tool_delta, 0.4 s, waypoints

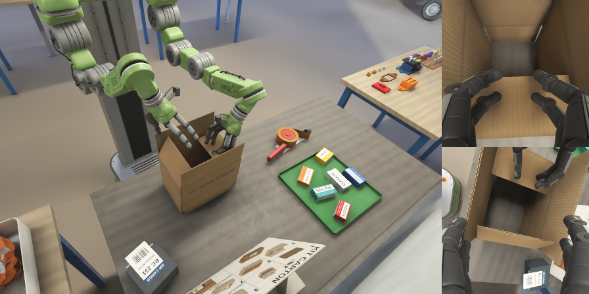R -109 590 591, 36 93 5, 75 -26 -61, 126, tips 19 -74 147, 18 75 146, -18 75 146, -18 -77 146. L 24 699 641, -48 83 -28, -51 0 86, 41, tips 19 32 146, 18 -25 147, -18 -28 146, -18 32 146. Base. Camera 910, 5 73 68, 100 -7 0

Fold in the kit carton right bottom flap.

R545471497490466409500t500500500i500500500m500500500r500503500 L497499502500500500475t500484500i500510500m500512500r500483500
